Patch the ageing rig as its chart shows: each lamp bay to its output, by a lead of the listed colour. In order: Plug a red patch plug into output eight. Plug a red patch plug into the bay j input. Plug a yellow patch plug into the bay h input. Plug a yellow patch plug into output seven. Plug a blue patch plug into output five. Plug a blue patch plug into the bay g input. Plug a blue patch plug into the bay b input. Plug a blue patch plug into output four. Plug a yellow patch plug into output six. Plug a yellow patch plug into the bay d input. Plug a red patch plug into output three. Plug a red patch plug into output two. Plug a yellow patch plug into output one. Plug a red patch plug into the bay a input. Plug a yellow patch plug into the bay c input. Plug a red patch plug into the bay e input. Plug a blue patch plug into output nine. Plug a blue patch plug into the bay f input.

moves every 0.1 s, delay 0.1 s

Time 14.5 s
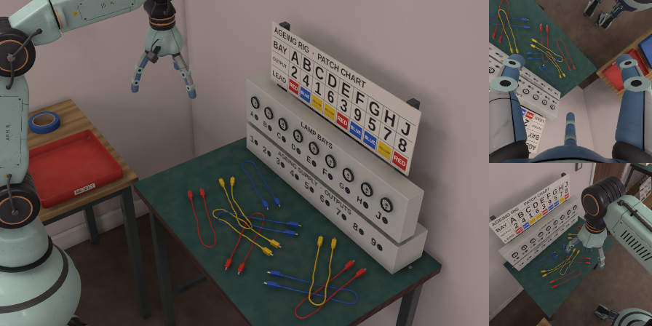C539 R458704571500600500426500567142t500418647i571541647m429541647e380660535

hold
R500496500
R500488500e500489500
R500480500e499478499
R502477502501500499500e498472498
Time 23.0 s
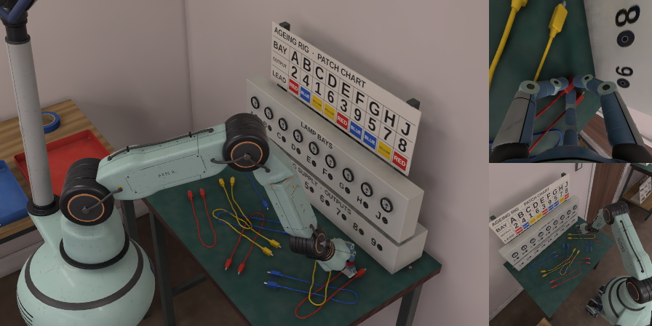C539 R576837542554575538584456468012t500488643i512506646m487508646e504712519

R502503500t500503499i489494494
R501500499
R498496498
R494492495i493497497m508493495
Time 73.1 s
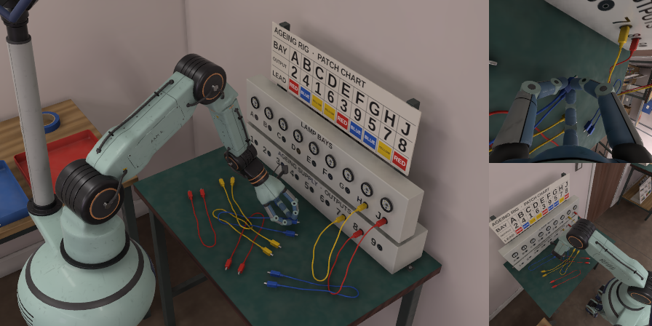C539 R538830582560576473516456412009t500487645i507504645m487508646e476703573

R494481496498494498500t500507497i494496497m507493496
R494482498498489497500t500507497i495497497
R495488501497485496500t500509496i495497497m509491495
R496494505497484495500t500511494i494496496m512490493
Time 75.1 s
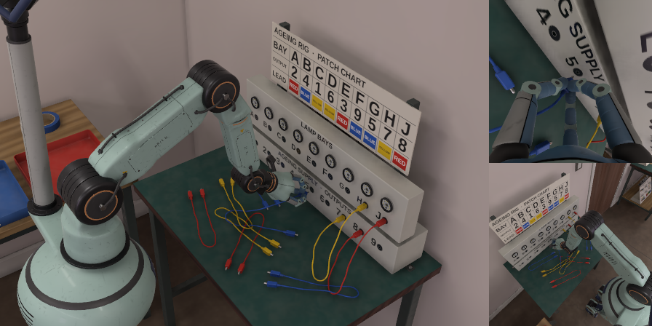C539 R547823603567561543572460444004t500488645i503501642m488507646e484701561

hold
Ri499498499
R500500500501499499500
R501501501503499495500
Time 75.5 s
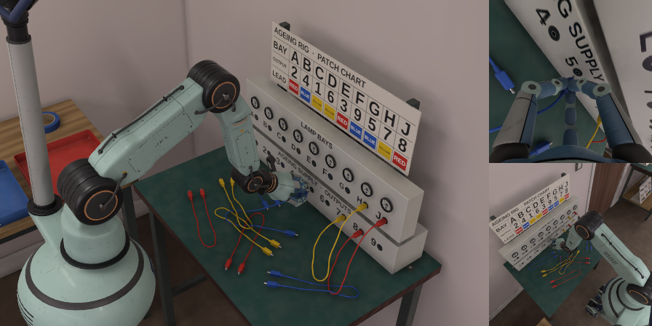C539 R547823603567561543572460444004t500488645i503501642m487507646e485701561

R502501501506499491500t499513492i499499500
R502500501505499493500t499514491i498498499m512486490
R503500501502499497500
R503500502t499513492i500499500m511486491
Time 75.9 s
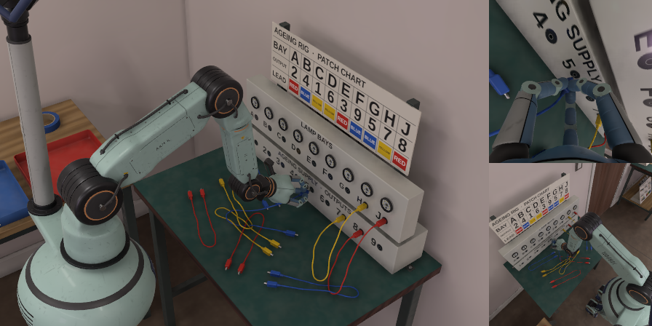C539 R548823604571552548570458442004t500488644i503501643m487508646e486706562

R503500502
R503500503
R504500503
R505500503
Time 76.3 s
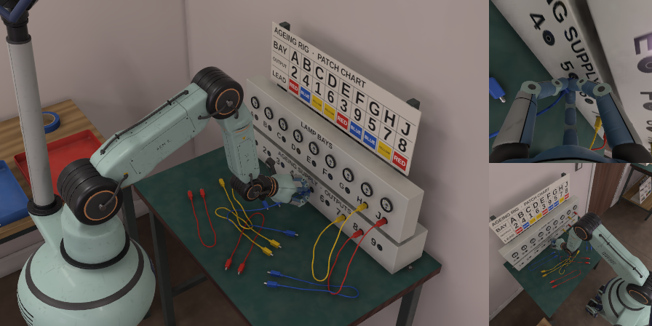C539 R550823605571552548570457442005t500488644i504501643m487507646e487706562

R505500504t499514492i497497498m515485489
R505501504t499516491i495496497m518484487
R506501504t499517490i492495495m520484485
R506501504t499517490
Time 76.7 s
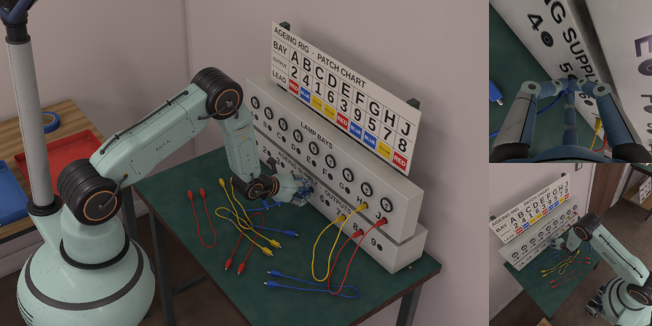C539 R550823605571552548570457442005t500489644i504501643m486506646e487707562

R507501504t499517490i493495496
R507501505t499517490
R507501505
R506502504
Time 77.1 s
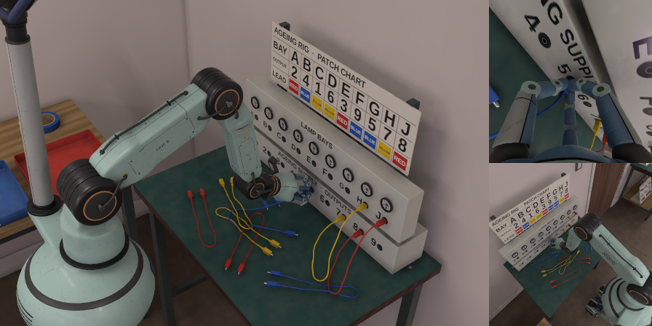C539 R552823606571552548570457442004t500489644i503501643m486506645e487707562

hold
R501501501
R498501499t499517490i494497496
hold
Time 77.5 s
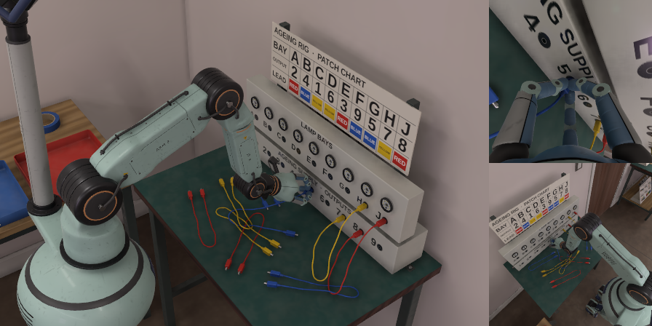C539 R552823606571551548570457442004t500489644i504501643m486507645e487707562

R501500501t499515491i497498498m516485488
Rt499512493i499500499m513487491
Rt499513493i498499499m514486490
Rt499514492i496498498m516485489
Rt499516490i493496496m519484486
Rt499513493i494497497m516488490
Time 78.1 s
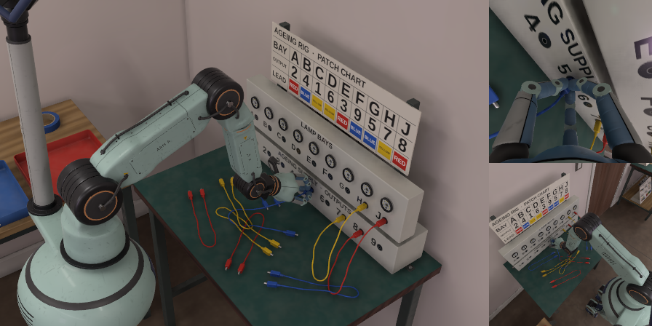C539 R551823606571551548570457442005t500489644i504501643m486507646e487707562

Rt500504498i498499499m505495497
Rt500499500i501501500m499500500
Rt500497500i503502500m498501500
hold
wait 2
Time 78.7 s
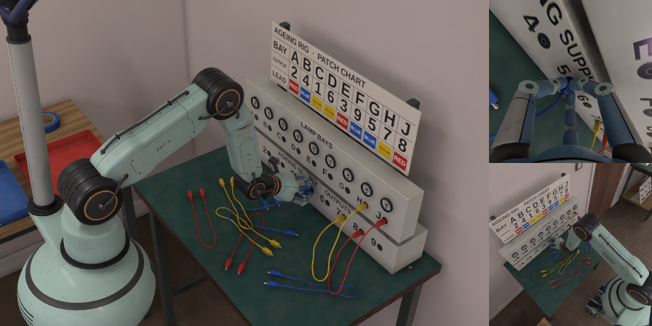C539 R552823606571551548570457442010t500485644i506503643m484509646e487707562

R498500499
R497500498
hold
Rt500502500
hold
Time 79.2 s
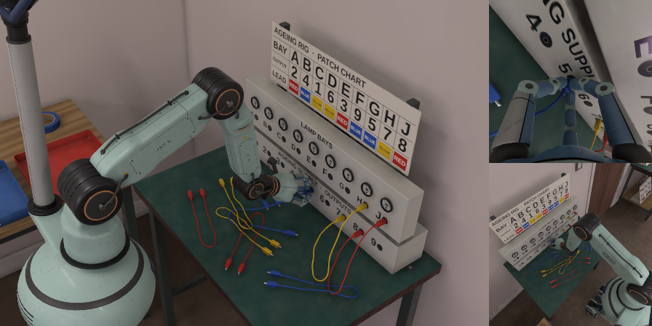C539 R551823605571551548570457442010t500486644i507503643m484509646e487707562

R500500500
R498499499t500499500i501501500m499501500
R490495492m498501500
R480490486500501500500
R476488483499506502500t500498500i507504501m501500500
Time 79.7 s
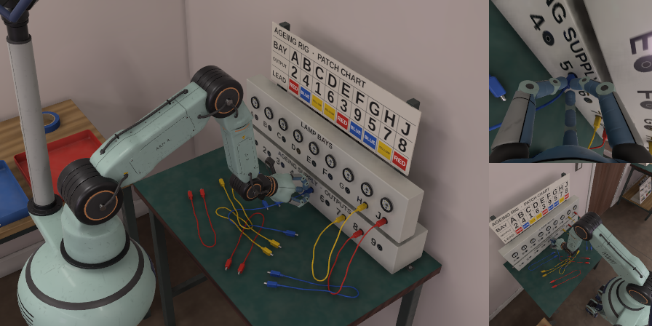C539 R548822603571551548570457442012t500485644i507504643m483509646e486705562

R476490484497512504500t500497501i508505502m501500500
R476494484496516505500t500496502i508505503m500500501
R476497483496518506500t500496502
R477498481496518506500i503502501
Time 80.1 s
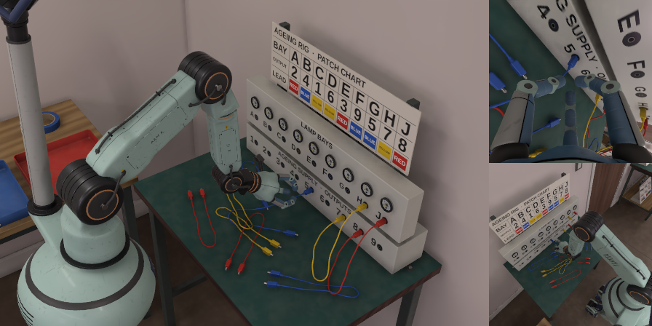C539 R537818595575557532561459432021t500482646i515508646m483510646e480697564

R478500481496518506500
R480503481497519506500
R482506482498519506500
R486508483498519506500
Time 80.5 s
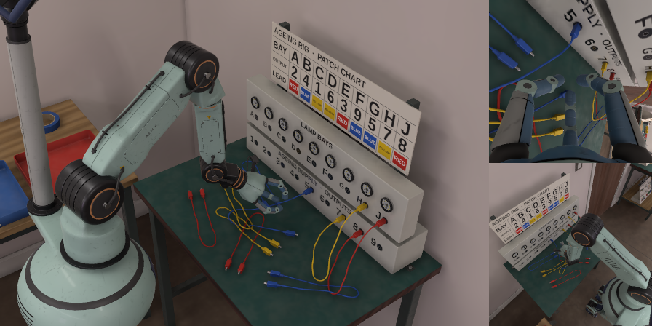C539 R528819586575565509544460420024t500480646i517510646m483510647e472692569

R491509484499518505500
R496511487501519504500
R501513489502518504500
R508516492502515503500
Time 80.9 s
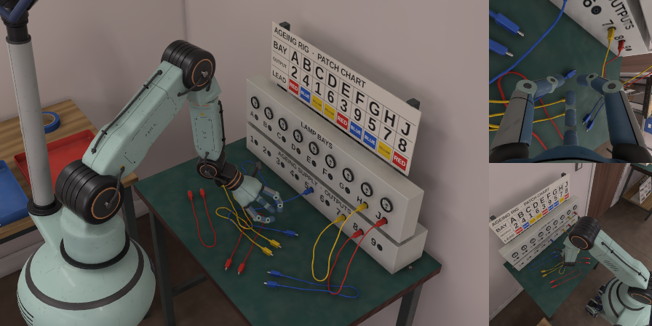C539 R525823579571570489523463410024t500480646i517510646m483510647e470693572

R512517494502512502500
R509510497501507501500
hold
R500500500
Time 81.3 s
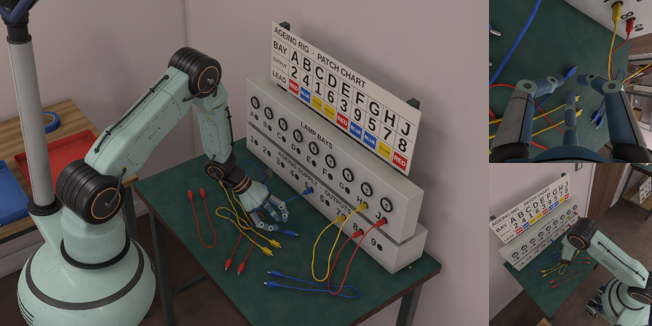C539 R529829577567572481511465407024t500480646i517510646m483510647e473698573

hold
R501501501t500505500i497498500m505498500
R506504501
R512508501500501500500i496498501m504498500
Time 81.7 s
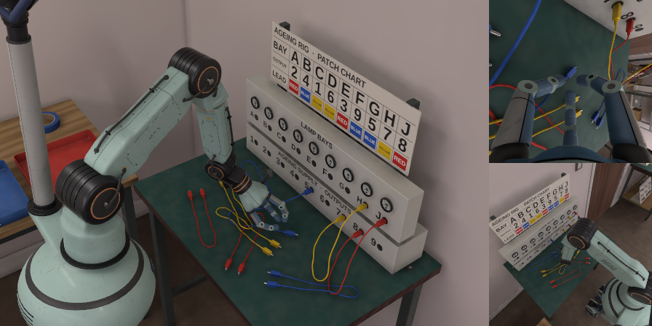C539 R529829577567572481511465407020t500483647i516509646m485509647e473699573

R515510499t500502499i498499499m503498498
R515510497t500505498i494497497m507496496
R513508495t500501500i499499500m500499500
R510506495t500496501i503502501m496502501
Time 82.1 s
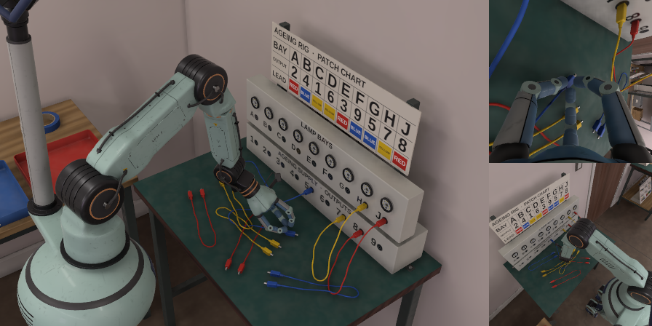C539 R535833576566572480510465407008t500487645i511506645m490506645e477703572

R505506495
R500508495t500494501i505503501m492504502
R499510497t500496500m489504503
R500511499m485504505
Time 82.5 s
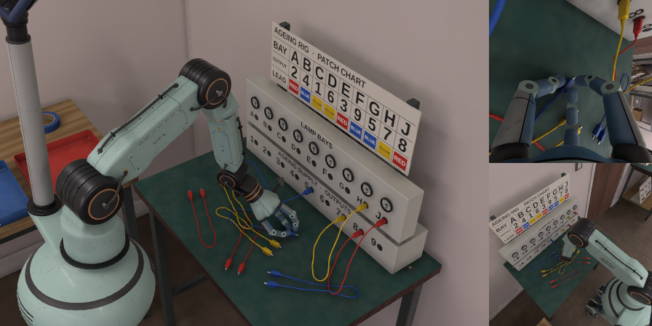C539 R537836574566572480510465407016t500481647i516509647m494508642e479705571

R501509500m482506507
R501509499t500503501i495497500m488498507
Rm490496506
Rt500503501i495497500m491495506
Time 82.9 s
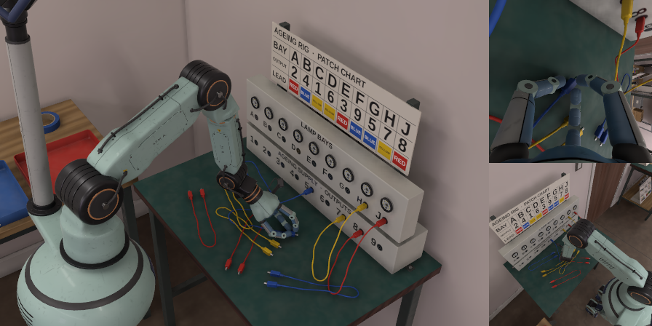C539 R537836574567572480510465407016t500484646i515509647m496513641e480707571

Rt500503501i495497500m492495506
Rt500504501i495497500
Rt500498500i495497499m492494505
Ri494497499m493493505
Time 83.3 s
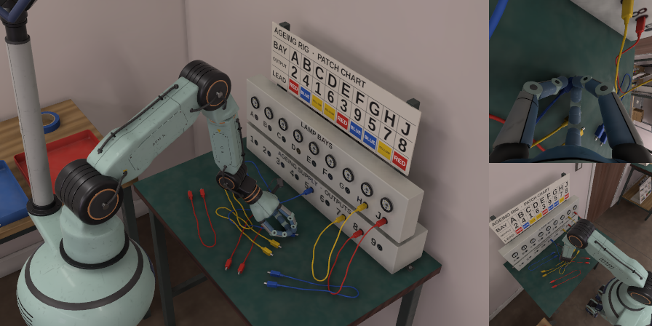C539 R536837574567572481510465407008t500487647i510505648m499512642e480707571

Ri494497499
Ri494498499m493493505
Ri497501498m494493504
Rt500498501m494493504
Rt500499501i493499498m491494503
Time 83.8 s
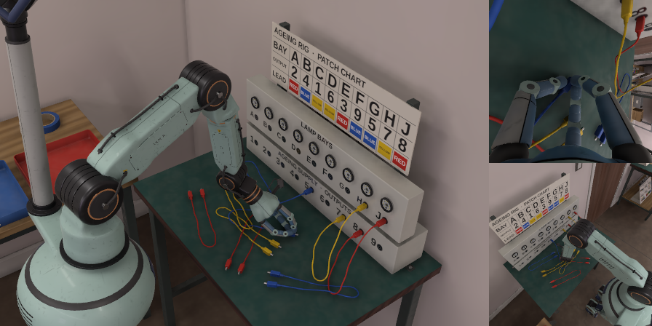C539 R537837574567571480509465407008t500485646i511503649m502510643e480707571

Rt500502499i488497495m495492500
Rt500505498i483494492m498490498
Ri484495492
R500507499500500501500t500503499i486496494m497492500
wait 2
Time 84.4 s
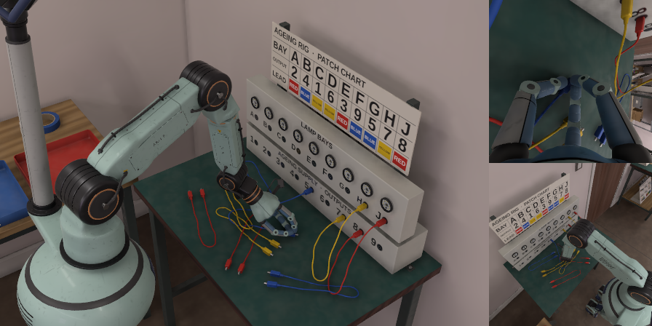C539 R537837574567571480509465407007t500486645i511502648m503509642e480707571

R500504499
R500501499
R499497499
R499492499
R499486500t500504498i488498494m501493499
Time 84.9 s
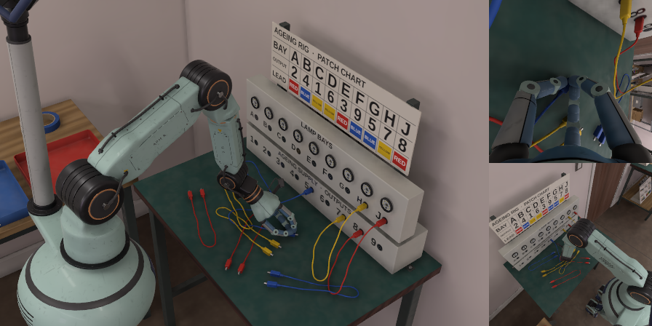C539 R537836574567572480510465407003t500486645i508499647m500506643e479706571

R500483500t500504499i488499494m504494498
R500489500t500505498i487498493m506494496
R500496500t500501502i497504500m500498502
Rt500501502
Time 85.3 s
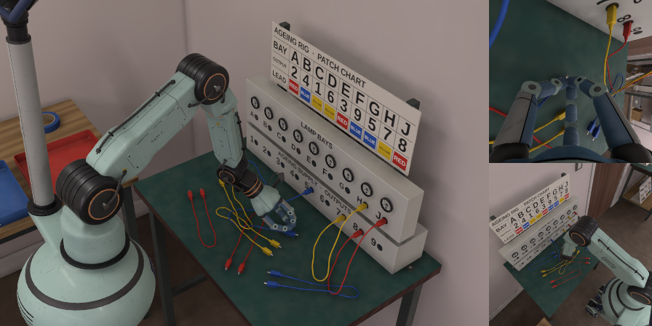C539 R537830574567572480510465407000t500488645i506498646m496504645e478701569

Rt500503501
Rt500505500
Rt500505500
Rt500506500
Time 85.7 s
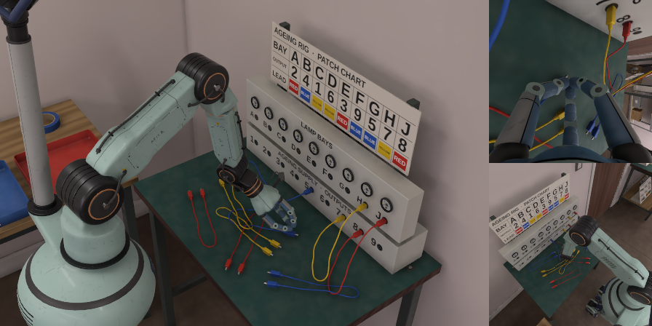C539 R537830574567572480510465407000t500490647i507502648m493504648e478701569

Rt500503498i494497497m506496497
R500500500t500504498i492496496m508495496
Rt500500498i496498497m504497497
Rt500494499i504503498m495503498
Rt500489500i510507499m489506499
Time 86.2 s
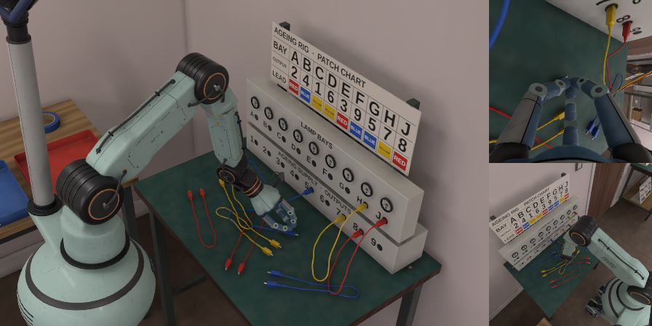C539 R537830574567572480510465407000t500491647i507503648m494503648e478701569

Rt500489500i511507499m489506499
Ri508505500
hold
hold
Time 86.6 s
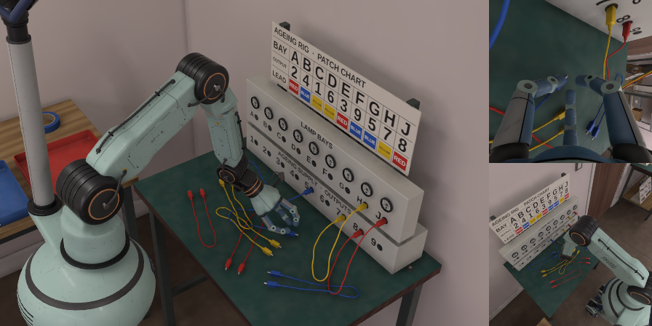C539 R537830574567572480510465407022t500480647i516509646m484509646e478701569

hold
hold
R497488501
R492478502
R481480505
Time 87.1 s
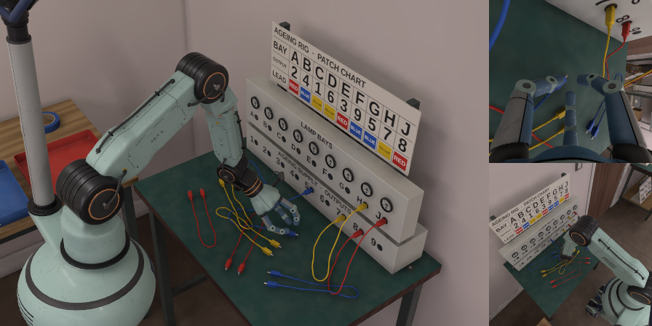C539 R537828574567572480510465407025t500479646i518510646m482510646e477699569

R473491508500499500500
R482507507500500500500
R495521503
R501518501
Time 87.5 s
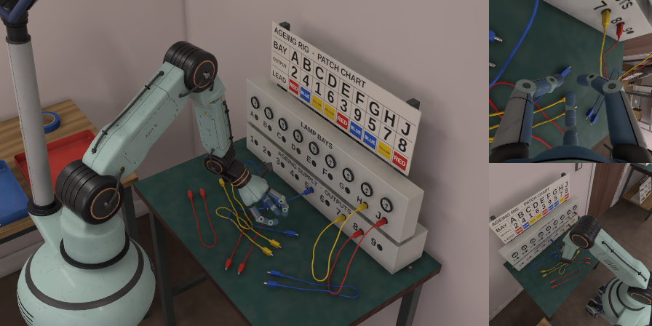C539 R528824577567572481510466407025t500479646i518510646m482510646e472694571

R501506500500501500500
hold
hold
R508511496
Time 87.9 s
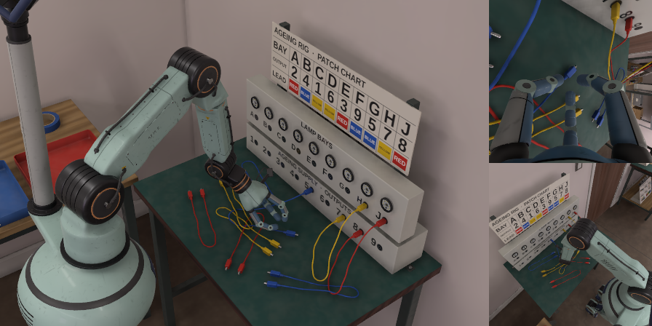C539 R528828577567572480509465407025t500479646i518510646m482510646e473698573

R516521492500499500500
R518520492
R517514494
R511510497
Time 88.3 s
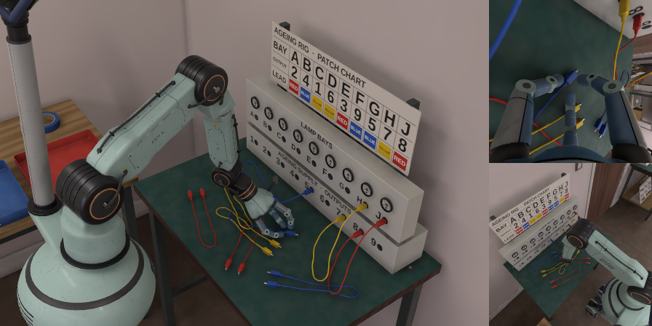C539 R534835574567572480510465407025t500479646i518510646m482510646e478705572

R505508498
R503508498m499500501
R503508498499500501500t500498501i497499499m501498500
R502508498t500501500i493496497m505495498
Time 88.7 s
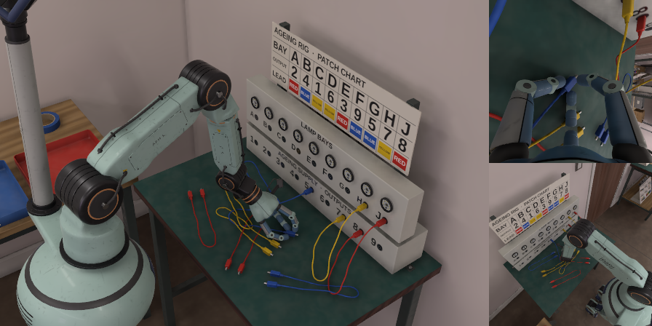C539 R536837574567572481510466406022t500483644i518510646m484511646e480707571

R502508497t500504499i490494495m508493496
hold
Rm505495497
Ri497498499
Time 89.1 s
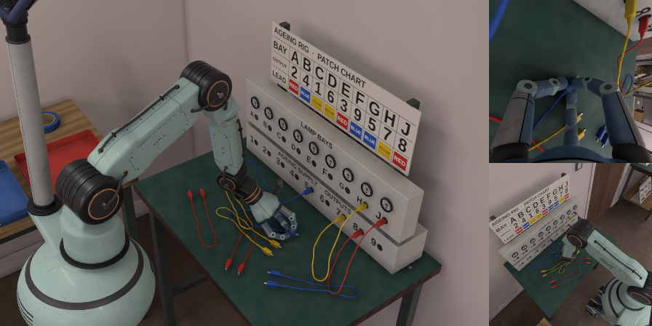C539 R537837575567572481510466407010t500486642i510506643m489509644e480707571

hold
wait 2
R501503496
R501499496
R501495497
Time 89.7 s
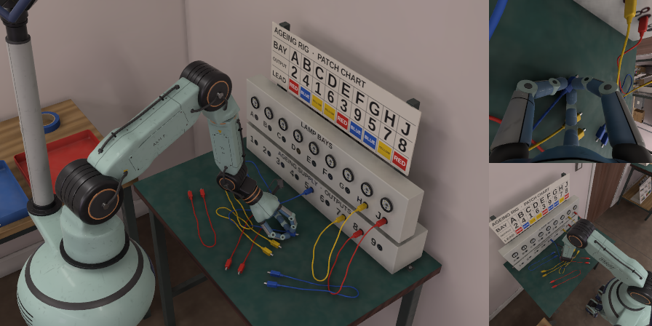C539 R537837574567572481510466407010t500486643i510505643m489509644e480707571

R500490499t500504499
R500484500t500503500i502502502m501498500
R500482500m501497500
R500489500i500500501
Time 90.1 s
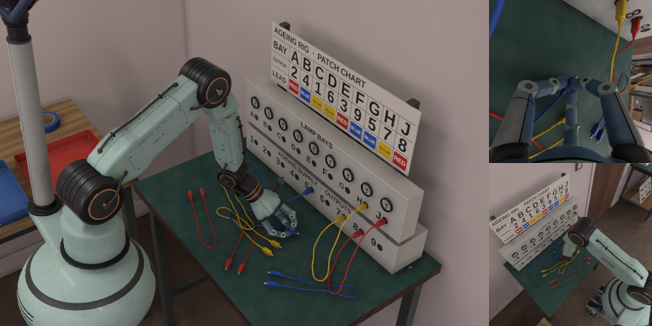C539 R537833573566572480510465407009t500485644i508504642m489508644e479703570

Rt500501500i501501501m501497500
hold
Rt500502500i501500501
hold
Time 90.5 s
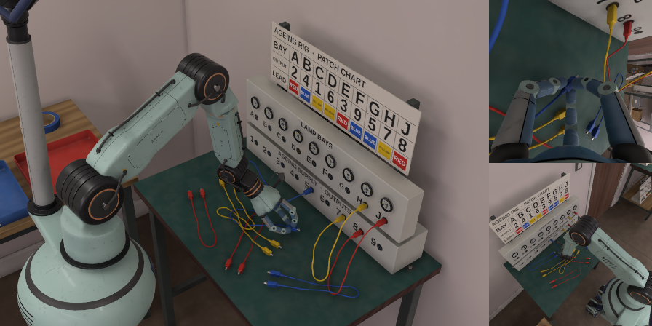C539 R537830574566572480510465407011t500485645i510506644m488508646e478701569

R500498500t500504499i498499499m504497498
R500488499500497499500t500507497i494497497m508495496
R500478498500494499500
R501475496500489499500t500507497i495497498m508493496
